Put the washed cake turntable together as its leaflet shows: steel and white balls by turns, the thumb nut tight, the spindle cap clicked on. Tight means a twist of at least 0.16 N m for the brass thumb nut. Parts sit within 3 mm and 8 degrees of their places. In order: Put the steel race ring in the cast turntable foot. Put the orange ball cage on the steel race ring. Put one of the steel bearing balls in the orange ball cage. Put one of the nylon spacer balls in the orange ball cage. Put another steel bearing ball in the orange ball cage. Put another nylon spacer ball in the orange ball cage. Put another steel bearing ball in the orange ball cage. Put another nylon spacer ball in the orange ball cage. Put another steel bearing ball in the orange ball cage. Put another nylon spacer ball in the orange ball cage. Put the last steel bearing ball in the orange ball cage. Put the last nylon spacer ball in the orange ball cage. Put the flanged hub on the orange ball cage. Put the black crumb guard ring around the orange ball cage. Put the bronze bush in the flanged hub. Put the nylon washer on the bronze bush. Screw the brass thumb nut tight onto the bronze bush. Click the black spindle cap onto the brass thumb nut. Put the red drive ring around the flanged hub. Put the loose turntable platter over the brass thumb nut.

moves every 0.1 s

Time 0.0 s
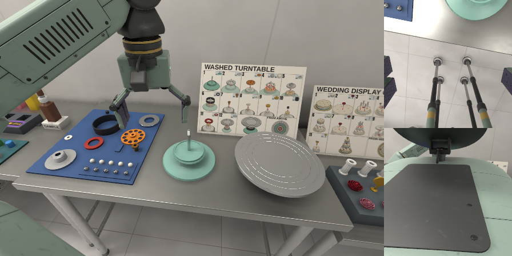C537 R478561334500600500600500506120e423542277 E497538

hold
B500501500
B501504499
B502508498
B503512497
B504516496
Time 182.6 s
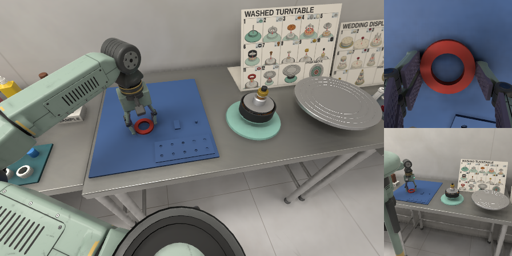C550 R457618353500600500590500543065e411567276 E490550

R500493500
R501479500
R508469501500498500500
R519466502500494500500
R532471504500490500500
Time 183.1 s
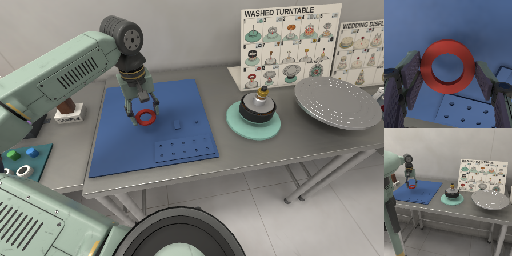C550 R463605354500600500588500548065e413560278 E490550

R545477505500487500500
R552482506500485500500
R554483506500484500500
R553483506500483500500
R553483506500483500500
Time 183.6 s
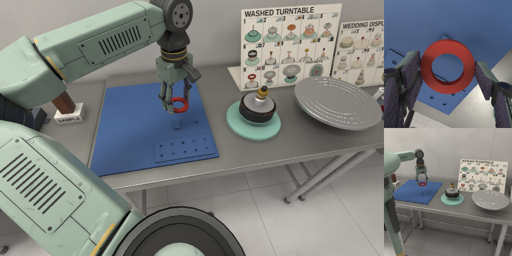C550 R491595357499600500570501572065e424548294 E490550

R552484506500484499500e529486531
R553483506500484499500e531492533
R553483506500484499500e534489530
R552483506500484500500e536492530
R553483506501484500500e539496531
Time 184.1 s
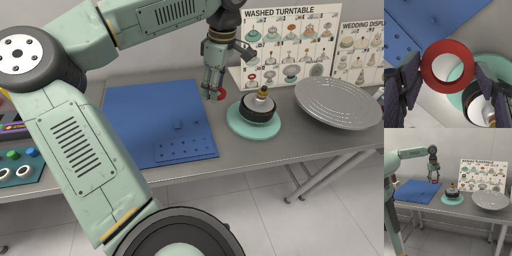C550 R520585361499600500545501589065e443541312 E490550

R554483507501484499500e542492526
R553485507500484499500e543495525
R554487506500483499500e545500525
R552494506501484500500e545499520
R547500505501486500500
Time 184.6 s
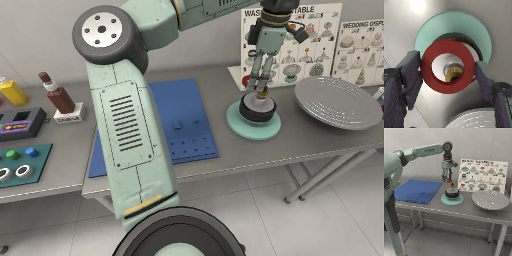C550 R546579364500600499518501598065e467539325 E490550

R535509504501490500500
R519521502501494499500
R507529501
R501527501
R500520501500500500500
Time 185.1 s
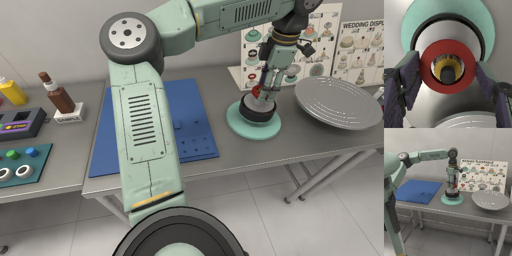C550 R556591365500600500508500600067e474542329 E490550

hold
hold
hold
R499500500500500500493
hold
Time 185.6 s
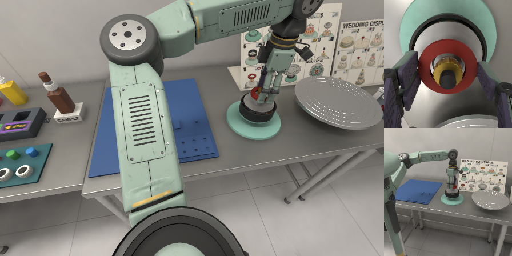C550 R556592365500600500508500600069e474543330 E490550

R500500500
R500501500
R500503500
R500505500
R500507500
R500511500
